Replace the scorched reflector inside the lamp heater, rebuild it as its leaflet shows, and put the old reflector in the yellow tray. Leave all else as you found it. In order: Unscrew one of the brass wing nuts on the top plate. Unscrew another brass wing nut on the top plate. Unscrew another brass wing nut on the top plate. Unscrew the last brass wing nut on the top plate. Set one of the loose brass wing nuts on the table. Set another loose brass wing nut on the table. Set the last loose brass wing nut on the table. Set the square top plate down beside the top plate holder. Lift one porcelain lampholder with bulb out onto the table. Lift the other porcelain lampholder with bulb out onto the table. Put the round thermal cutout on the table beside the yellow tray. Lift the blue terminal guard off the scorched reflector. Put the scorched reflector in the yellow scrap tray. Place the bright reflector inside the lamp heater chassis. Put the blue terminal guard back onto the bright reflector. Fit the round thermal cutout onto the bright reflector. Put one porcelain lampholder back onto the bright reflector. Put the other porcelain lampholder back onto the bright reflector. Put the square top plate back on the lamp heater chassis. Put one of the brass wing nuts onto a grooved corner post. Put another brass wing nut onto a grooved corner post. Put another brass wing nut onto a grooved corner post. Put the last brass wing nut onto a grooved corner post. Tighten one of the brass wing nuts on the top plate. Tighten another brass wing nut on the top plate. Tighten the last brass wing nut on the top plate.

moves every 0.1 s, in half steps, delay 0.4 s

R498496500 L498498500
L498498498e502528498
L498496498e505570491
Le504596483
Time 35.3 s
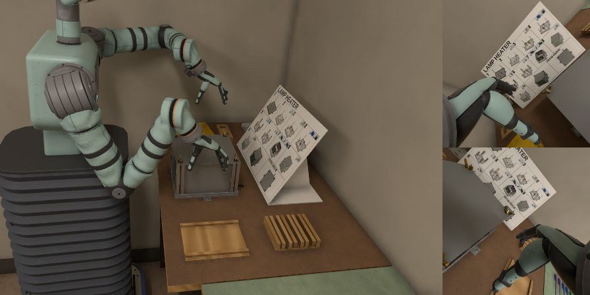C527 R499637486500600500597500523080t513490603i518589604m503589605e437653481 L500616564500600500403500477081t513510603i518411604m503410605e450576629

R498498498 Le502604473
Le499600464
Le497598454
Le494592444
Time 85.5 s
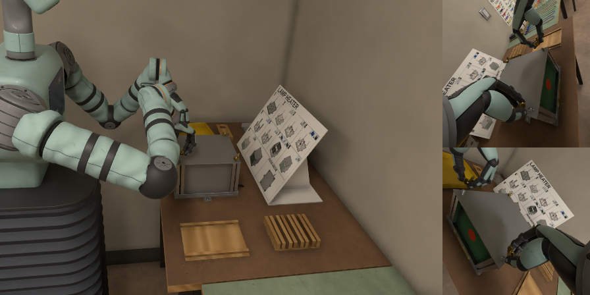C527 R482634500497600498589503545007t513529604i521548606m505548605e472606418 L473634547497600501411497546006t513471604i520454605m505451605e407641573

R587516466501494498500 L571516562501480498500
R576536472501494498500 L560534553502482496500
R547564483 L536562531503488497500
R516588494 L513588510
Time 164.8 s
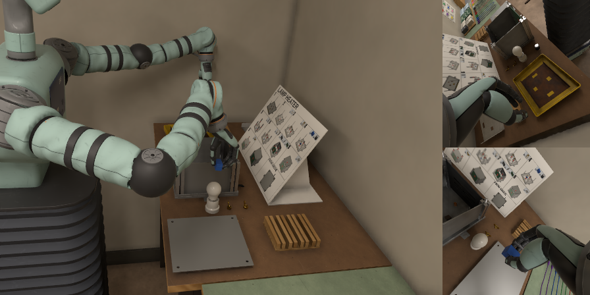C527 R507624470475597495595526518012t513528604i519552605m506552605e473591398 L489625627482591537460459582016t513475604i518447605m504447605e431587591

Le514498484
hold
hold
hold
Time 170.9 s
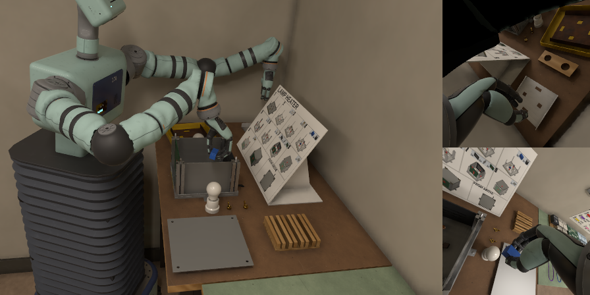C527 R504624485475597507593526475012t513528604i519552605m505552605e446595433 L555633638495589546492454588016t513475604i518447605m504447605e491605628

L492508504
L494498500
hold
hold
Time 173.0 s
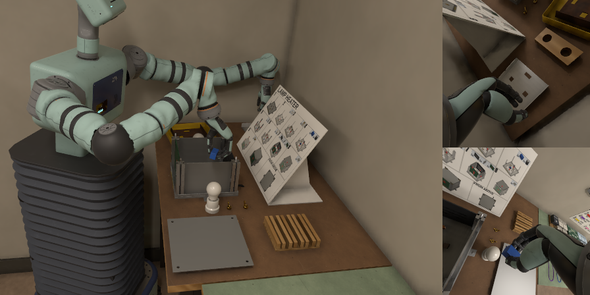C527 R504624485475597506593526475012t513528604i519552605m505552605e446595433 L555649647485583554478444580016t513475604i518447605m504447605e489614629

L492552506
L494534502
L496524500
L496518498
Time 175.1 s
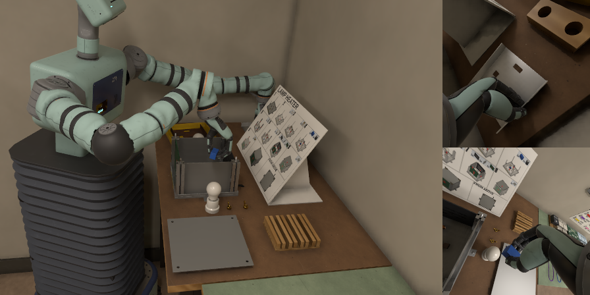C527 R504624485475597506593526475012t513528604i519552605m505552605e446595433 L554669649485583554478444580005t513471605i518455606m504452605e487620629

L499438482t508457466i498527481m502516491
L499440482t507459467i498528480
L499444482
L499448484t507460468i498530479m501517489
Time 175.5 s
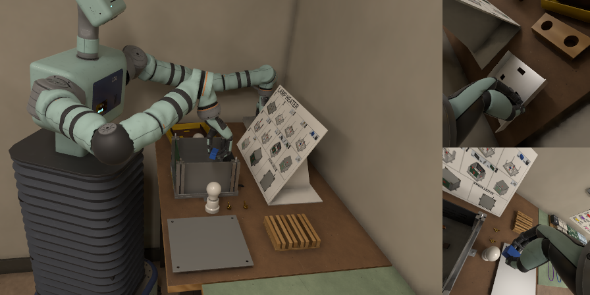C527 R504624485475597506593526475012t512527604i519552605m505552605e446595433 L554658647486583554478444580000t513465603i517457604m503456604e488618629

L498444488498502500500
L496438490496508500500t507462470i498531478m501518488
L494432488492514500500e513468484
L493428482488518498500t506464472i498533476m501519487e513464484
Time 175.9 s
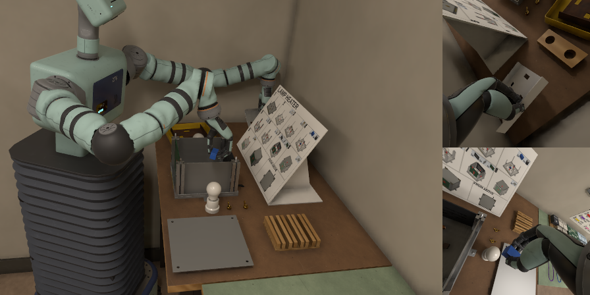C527 R504624485475597506593526475012t512527604i519552605m505552605e446595433 L555648644485583554478444580000t513463602i518455605m504456605e489615628

L495438474486520498500e510462490
Rt503518493 L495454470486522498500e506468494
L495468474488520498500e504476498
L495476478490516500500e500478502
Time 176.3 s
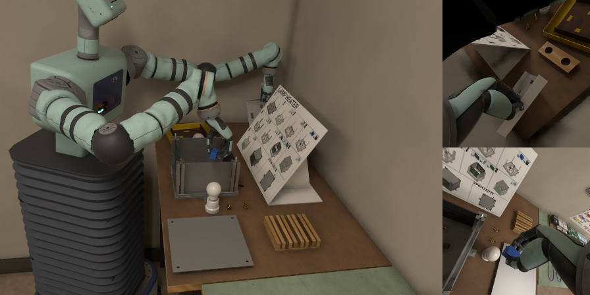C527 R504625485475597506593526475012t512527604i519552605m505552605e446595433 L556635641490586551484448584000t514461602i517454605m504455605e492609626

L494486486492510500500
Lt506465473m501519486
L492494496
hold
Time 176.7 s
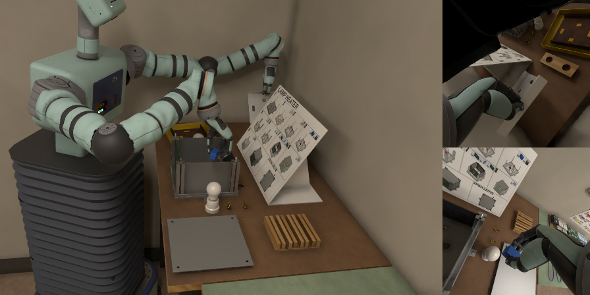C527 R504624485475597506593526475012t512527604i519552605m505552605e446595433 L557626636498590543497457590000t514461602i517454605m504455605e493602625

hold
hold
Lt505465474m501520485
hold
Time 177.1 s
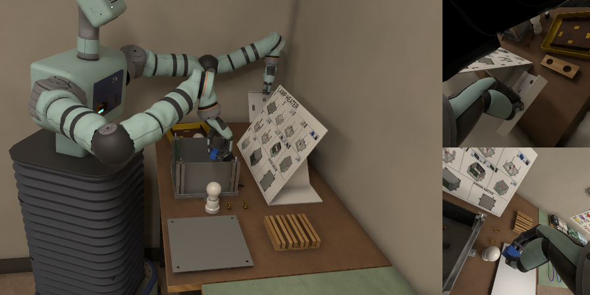C527 R504624485475597506593526475012t512527604i519552605m505552605e446595433 L557626635499591541500459591000t514461602i517454605m504455605e493600626

L492496496
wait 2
L492494498
hold
Lt505466475m501520484
B499494506
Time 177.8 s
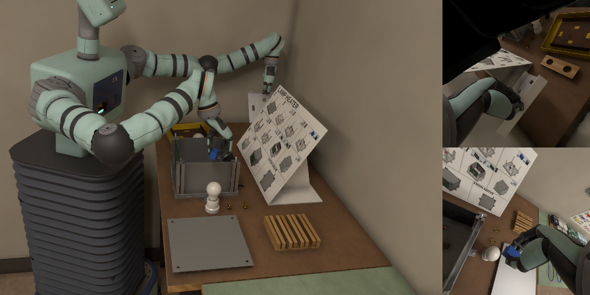C527 R504624485475597506593526475012t512527604i519552605m505552605e446595433 L557626634499591541500459591000t514461602i517454605m504455605e493601626

B498483516
B496471527
B495461537
B495451545
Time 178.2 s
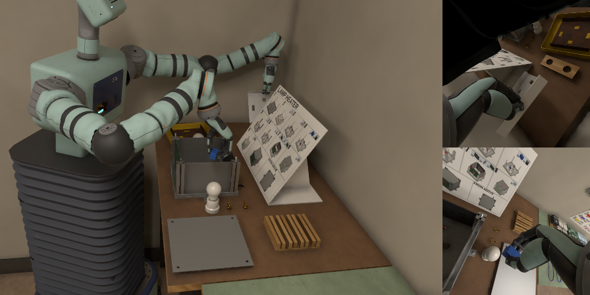C527 R504624485475597506593526475012t512527604i519552605m505552605e446595433 L556626635499591541500459591000t514461602i517454605m504456605e493601626

Lt504466476i497533475m501521484 B494444552
B494440556
B494437558
B494437559
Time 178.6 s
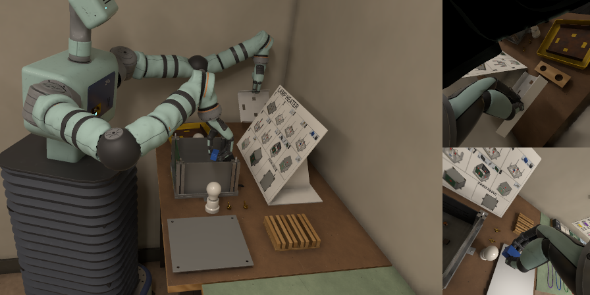C527 R504624483475597504595526484012t512527604i519552605m505552605e450595426 L542626637496591541491459591000t514461602i517454605m504455605e482601622

B494440557
B494445551
B494452544
B495461536
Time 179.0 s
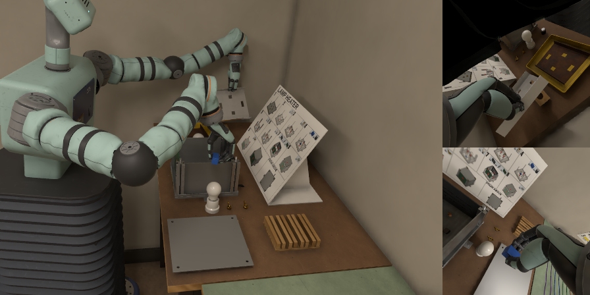C527 R505624478474597500597526501012t512527604i519552605m505552605e462595413 L516626635489591539475459588000t513462602i518455605m504456605e460601612

B497472527
B498484515
Lt504466477m501521483
hold
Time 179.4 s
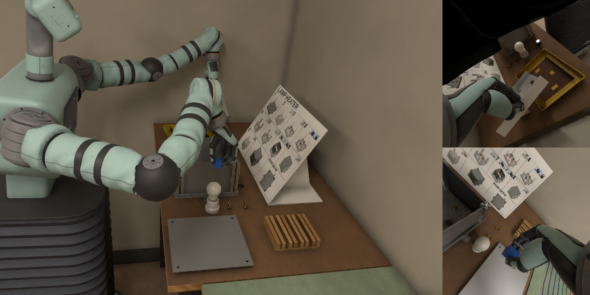C527 R507624473475597496595526515012t512527604i519552605m505552605e474595403 L493625630483591537462459583000t513462602i518455605m504456605e441601599

hold
hold
hold
hold
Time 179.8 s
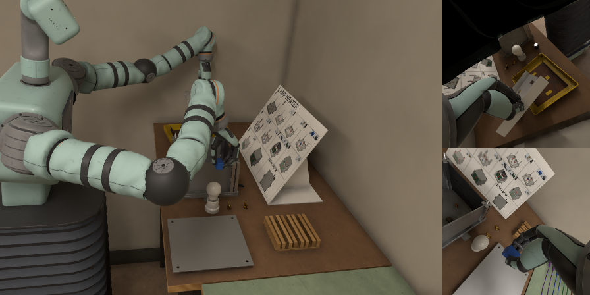C527 R508625472475597495595526519012t512527604i519552605m505552605e479595400 L488626629481591537459459582000t513462602i518455605m504456605e435601594

hold
hold
hold
hold
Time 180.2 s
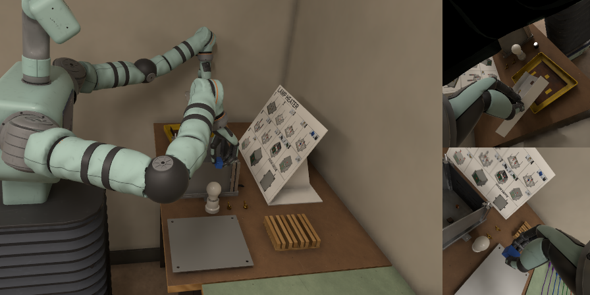C527 R507624473475597495595526519012t512527604i519552605m505552605e479595400 L488626629481591537459459582000t513462603i518455605m504456605e435601594

R497498497 L494496493t504466476m501522482
R497500497e498502504 L494496493e502496495
Re494500504 L495496496e502486490
Re492498503 Le500478491
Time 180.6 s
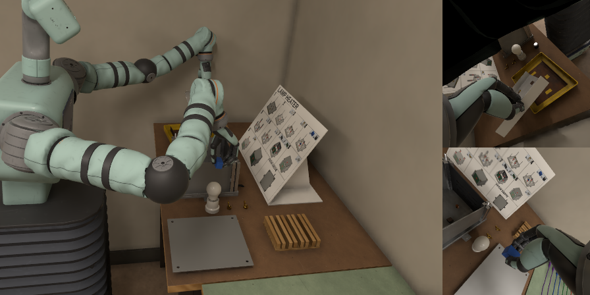C527 R507624473475597495595526519012t512527604i519552605m505552605e479595400 L488626630481591536459459582000t513462603i518455605m504456605e435601594

R497500497e489496504 L494498493e495474491
Re488494503 L494498493e495470491
Re488492503 Le495466491
R499498497e489494504 L495496496e497466492
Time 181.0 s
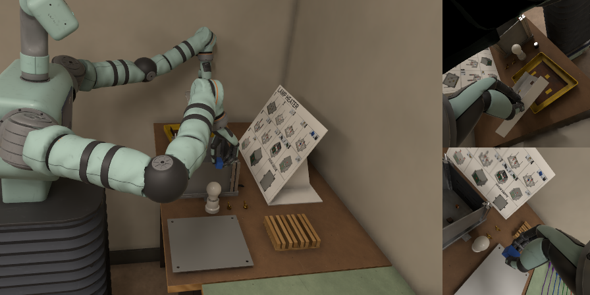C527 R507625473475597495595526519012t512527604i519552605m505552605e478595400 L488626630481591536459459582000t513462602i518455605m504456605e435600593

Re491494505 L495494496e496468494
Re492496503 Le498476495
R496496498 L496494494
hold
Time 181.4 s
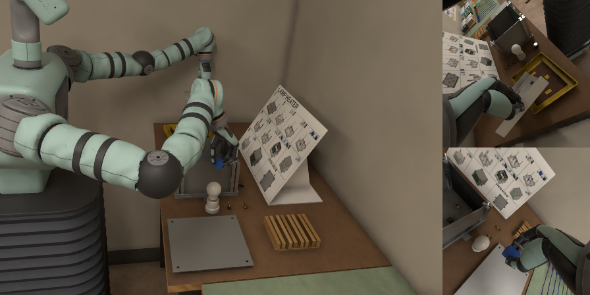C527 R507625473475597495595526519012t512527604i519552605m505552605e475593400 L488626630481591536459459582000t513462602i518455605m504456605e434593592

hold
R499496497
hold
hold
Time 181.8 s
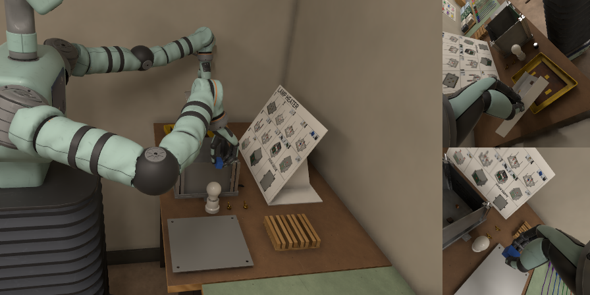C527 R507625473475597495595526519012t512527604i519552605m505552605e474591400 L488626629481591536459459582000t513462602i518455605m504456604e433588591

L497468468500502500500m501523481
L498444440500506500500e492526499
L499430425501506498500e481510513
L499426414500508500500e475482526
L499432410497508501500e480464526
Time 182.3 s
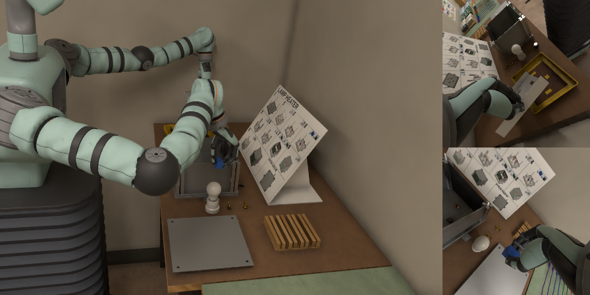C527 R507625473475597495595526519012t512527604i519552605m505552605e474591400 L488626630481591536459459582000t513462602i518455605m504456604e433589591

L499444405496508500500e484458521
L502462398496508500500e490462513
L503480392497508501500e498472504
L504490390497508501500
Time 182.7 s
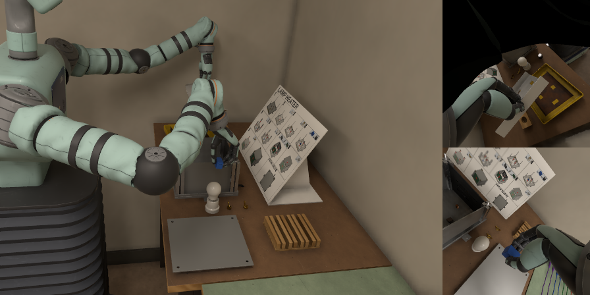C527 R507625473475597495595526519012t512527604i519552605m505552605e474591400 L489612615484591539463458583000t513462603i518455605m504456604e429591594

L504494388496508500500
L504498388496508500500
L504498390498508499500
L504498390498508499500
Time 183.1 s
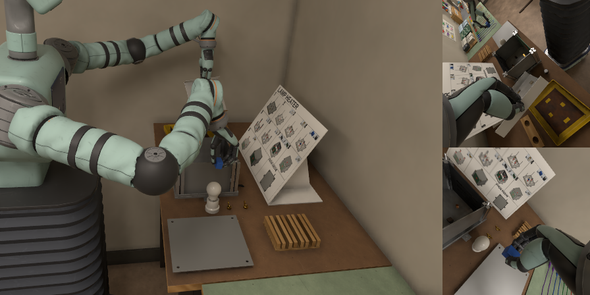C527 R507625473475597495595526519012t512527604i519552605m505552605e474591400 L490605593486591540469458585000t513462603i518455605m504456604e426584598

L504496390498508499500e541508457
L504498390498508499500
L504498390498508499500
L503498396498508499500
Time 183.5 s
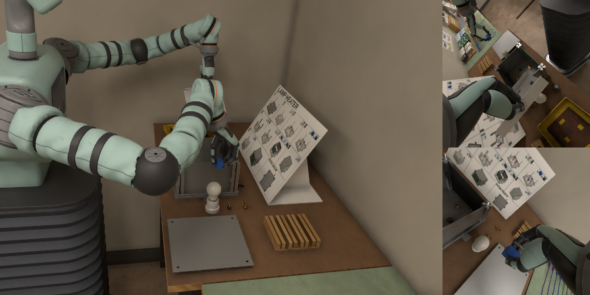C527 R507625473475597495595526519012t512527604i519552605m505552605e474591400 L492605570489591540474458587000t513462603i518455605m504456604e430583593

L502496409498506499500
L501496444
L498496479498502499500
L497496497
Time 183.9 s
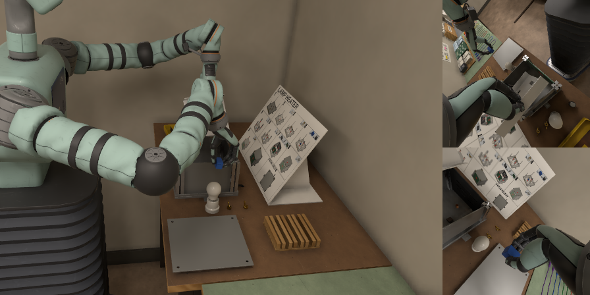C527 R507625473475597495595526519012t512527604i519552605m505552605e474591400 L494605546491591541480458589000t513462603i518455605m504456604e439584584

hold
hold
hold
hold
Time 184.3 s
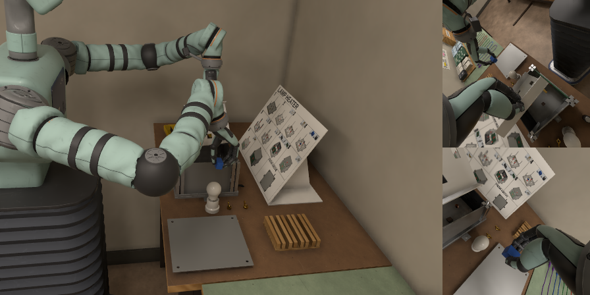C527 R507625472475597495595526519012t512527604i519552605m505552605e474591400 L495605532493591540483459590000t513462603i518455605m504456604e444583577

hold
L497498501e502508495
L498498504e502508495
Le502504496
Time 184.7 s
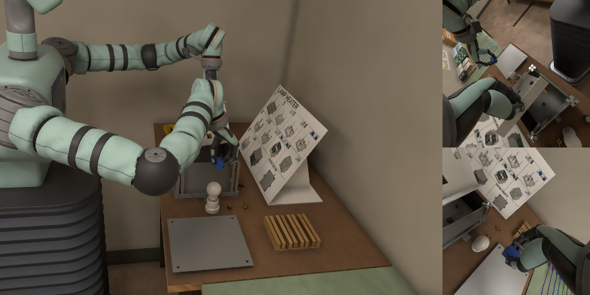C527 R507625473475597495595526519012t512527604i519552605m505552605e474591400 L495605532493591540483459590000t513462603i518455605m504456604e444583577

L497496501
hold
hold
L498516495499510502500
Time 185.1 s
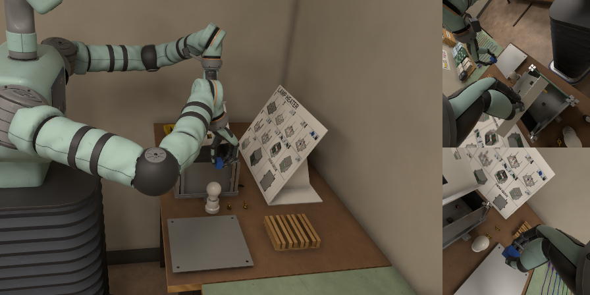C527 R507625473475597495595526519012t512527604i519552605m505552605e474591400 L495606533493591540483459590000t513462603i518455605m504456604e444584577

L499540493499518502500
L500562496499512502500
L499576497
L498582499500502500500e490570489
L496582498e487572485
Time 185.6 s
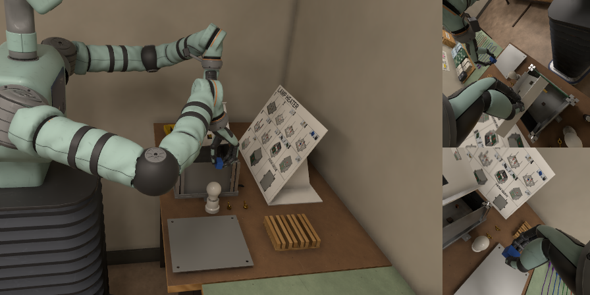C527 R507624473475597495595526519012t512527604i519552605m505552605e474591400 L495607532493591540486459590000t513462603i518455605m504456604e444585576

L496578500e484564486
L496574500
L496560498
L497544501
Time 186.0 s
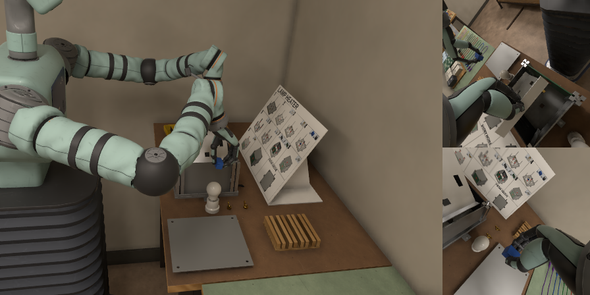C527 R507625473475597495595526519012t512527604i519552605m505552605e474591400 L496624532494591540492459591000t513462603i518455605m504456604e443598575

L497530507
L496524514
L494524517
L493528521
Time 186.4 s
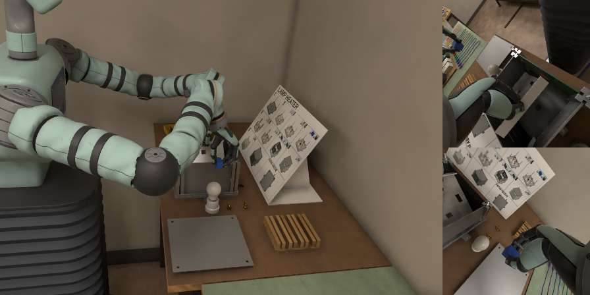C527 R507625473475597495595526519012t512527604i519552605m505552605e474591400 L495641532495591540492459591000t513462603i518455605m504456604e439610572

L492532523t504464475i497532475m501521482
L495534522
L495536520t505462474
L494534517e485526495
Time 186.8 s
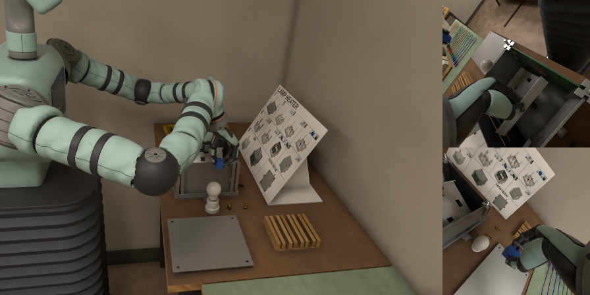C527 R507625473475597495595526519012t512527604i519552605m505552605e474591400 L495648534495591540492459591000t513463603i518456605m504456604e437614573

L493530515t505461472
L495526511
L497514503t505459470i497528477m501518485
L497504501
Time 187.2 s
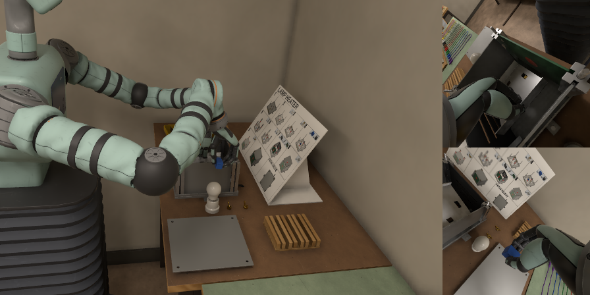C527 R507625473475597495595526519012t512527604i519552605m505552605e474591400 L494656539495591540492460591000t513465604i518457604m504458602e433619574

hold
hold
hold
L497502503
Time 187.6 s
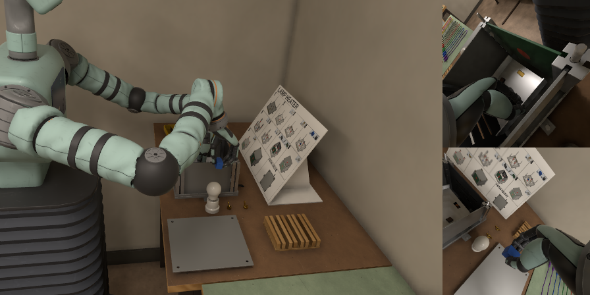C527 R507625473475597495595526519012t512527604i519552605m505552605e474591400 L494662542495591540492460591000t513467604i517459603m504459601e431623573

L498506504
L497508503t505458470i497527479m501518487
L495508502
Rt504518494 L497508503
L499508502
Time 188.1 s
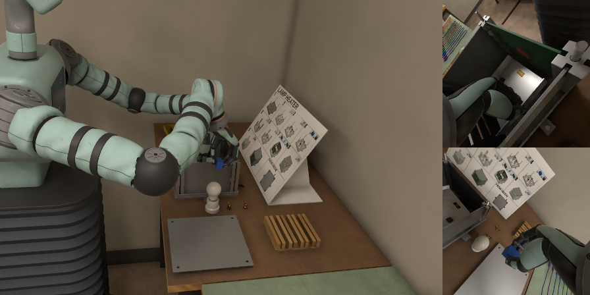C527 R507625473475597495595526519012t512527604i519552605m505552605e474591400 L494663542495591540492460591000t513467604i518459603m504459601e430623573

L499508502
L497508501
L497506501
Rt502519493 L497504501
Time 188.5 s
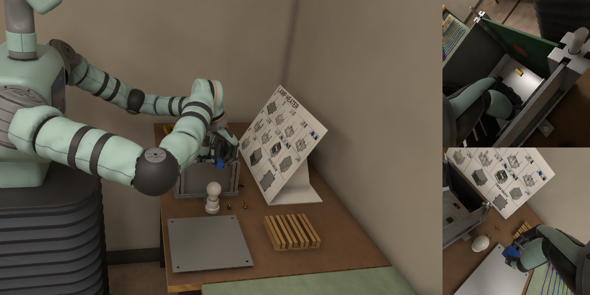C527 R507625473475597495595526519012t513527604i519552605m505552605e474591400 L493665542495592540492460591000t513467604i518459603m504459601e430624573

hold
L497502501
Lt505457469m501516488
hold
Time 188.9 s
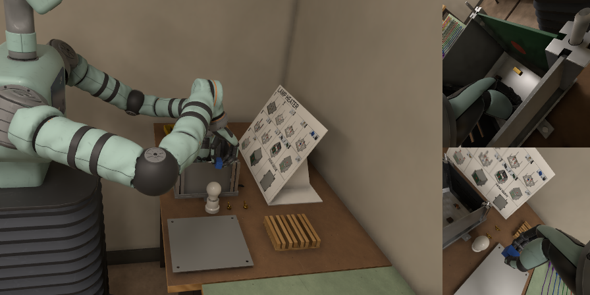C527 R507625473475597495595526519012t514527604i519552605m505552604e474591400 L494667542495592539492460591000t513468605i517460603m504459601e429625572

hold
L498502499t501474488i499515491m501509494
L499500497t500499500i500500501m500500501
Rt501519493 Lt500501500i500499500m500499500
L497496497t500501500i501498500m500498500
L497480497t500501499i500498499m500496500
L497460497t500501499i500497500m500495501
L498434495t500503499i500497500
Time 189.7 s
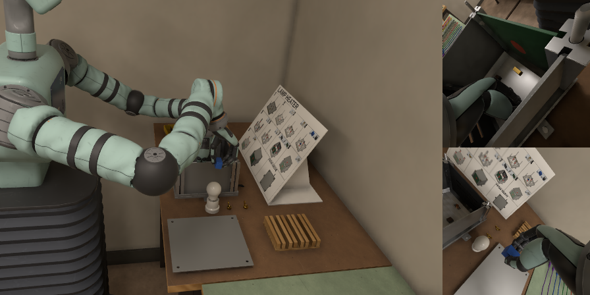C527 R507625473475597495595526519012t514527604i519552605m505552604e474591400 L494667542495592539492460591000t513469605i517459603m503460601e429625572

R493496506 L499414493i500496501m500496502
R481500537 L499404493t500501500i500495501m500495502
R469506574 L499400493i500496502m500495503e526446512
R462508595499500502500 L498398495i500496501m500496502e524442511
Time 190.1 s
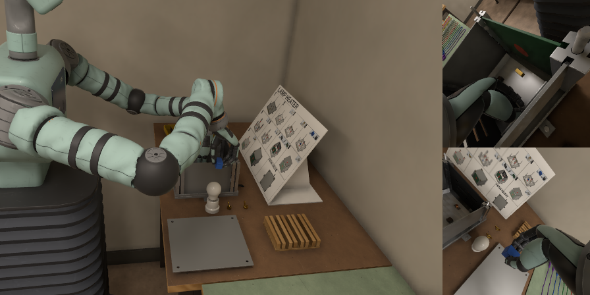C527 R507625473475597495595526519012t513527604i519552605m505552604e474591400 L494662542495591540492460591003t513472604i518456603m504456602e431621574

R457508601 L493402501498496499500t500499500i500498501e519440517
R457508601 L475428522491488496500
R455508600502502501500 L457456542484482491500
R455508600e493504598 L447482555480478486500
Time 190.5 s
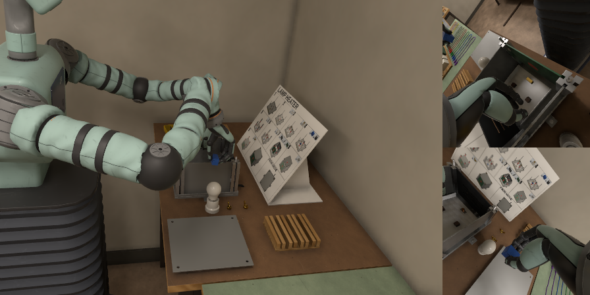C527 R504625481475597495595526519012t513527604i519552605m505552604e476591407 L494644540495591540492459591009t513474604i518451604m504452604e435613577

R457512601502500501500e484510598 L444500560479476488500
R462530590502500501500e479518585 L444508560479474488500
R468552571e475532570 L445508559479474488500
R483580538502500501500e477552540 L446510557481476489500
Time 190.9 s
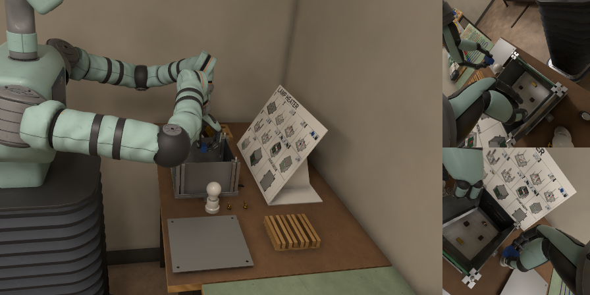C527 R495628503473596494594528518012t513527604i519552605m505552604e477589427 L489628544496594535483465592011t513473604i518449605m504450605e432605586

R493598510e479564512 L449512554482478487500e403544520
R499604497t500519493 L454534547483480490500e410556501
R501596494 L461556537486482492500e419562485
R501572494501500498500 L478566521e445556475
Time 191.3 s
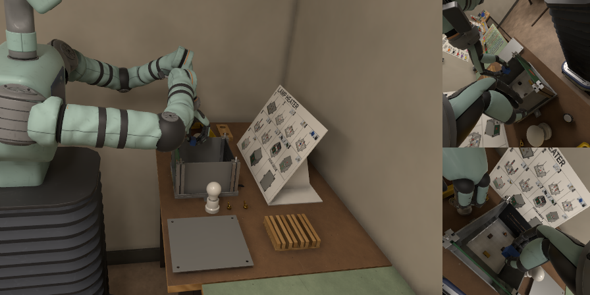C527 R486635523472596494594529518012t513527604i519552605m505552604e473593446 L477630557502598518463484591011t513473604i518449605m504449605e411614598

R499544497 L492562507e476542471
R500522496 L498538499
L499514497
L499500497500500500500
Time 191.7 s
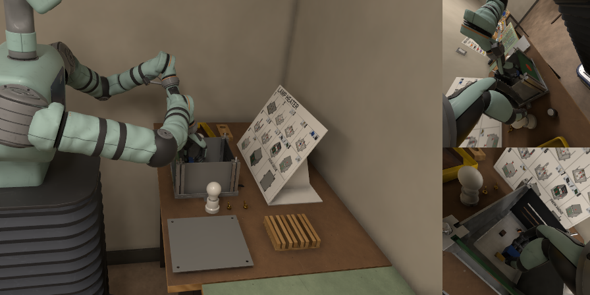C527 R486657525471596494594529518012t512527604i519552605m505552604e469606448 L467637568508599506448499585011t513473604i518449605m504449605e390625599

L497496497
hold
hold
R499498497
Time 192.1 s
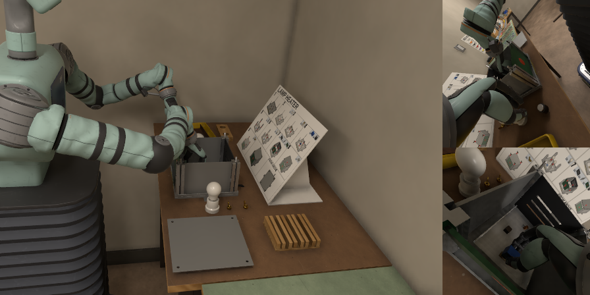C527 R486664525472596494594529518012t512527604i519552605m505552604e467609448 L467647569509599505447500585011t513473604i518449605m504449605e387631595

hold
L500498496
Rt503519493
L499496497
hold
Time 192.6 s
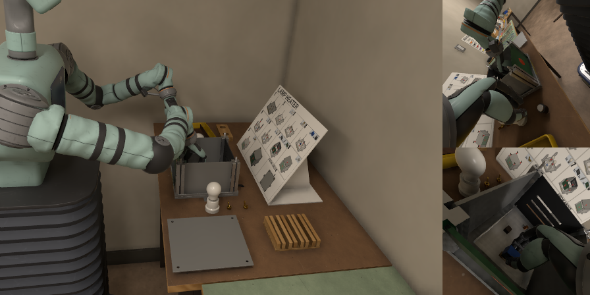C527 R486664525472596495594529518012t512527604i519552605m505552604e467609448 L466647569509600505447500585011t513473604i518449605m504449605e387631595

hold
Li500499500
Lt499504501i500494501m500497501
Lt499515503i501482503m500487503
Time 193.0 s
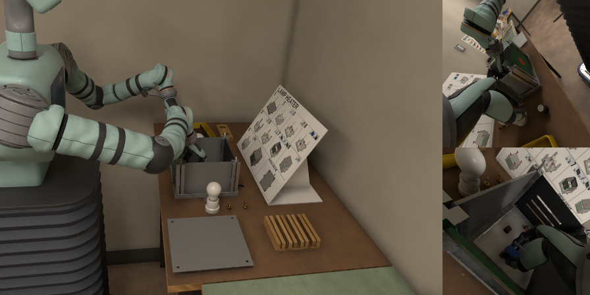C527 R486664525472596495594529518012t512527604i519552605m505552604e467609448 L467647569509600505447500585011t513473604i518449605m504449605e387631595

Lt499528501i502470501m501474502
Lt500532498i502469498m502467500
Lt501525496i502478496m502473497
Lm501484497
hold
Lm500498500
